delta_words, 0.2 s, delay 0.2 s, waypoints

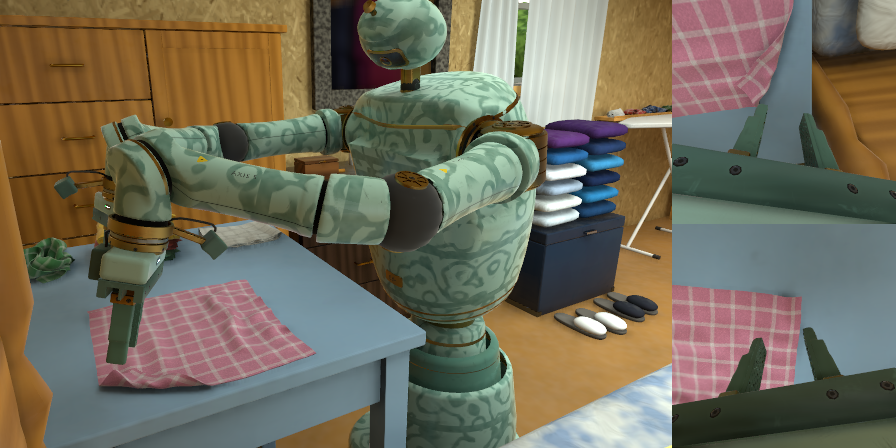R -363 312 758, -18 98 -13, -73 -5 68, 43. L -253 307 518, -21 97 -15, 15 -12 -98, 37. Base. Camera 1204, 0 30 95, 100 1 0

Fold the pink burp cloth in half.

R right 11 up 10 away 3 tipaway 2 ccw 11 L right 13 up 9 away 4 tipaway 5 ccw 17 tipright 1 open 4 B500500500
